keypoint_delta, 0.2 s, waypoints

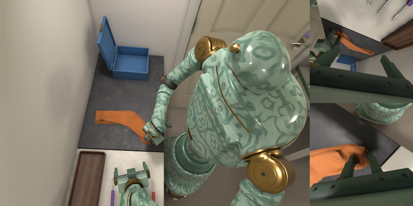R 63 993 339, -5 100 5, 65 7 -76, 35. L -33 851 160, -16 75 65, -97 -1 -23, 110. Base. Camera 1007, 7 87 49, 100 -8 0

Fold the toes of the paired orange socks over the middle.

R495503505504501497498500505 L499500500500501500500501500 B500500500
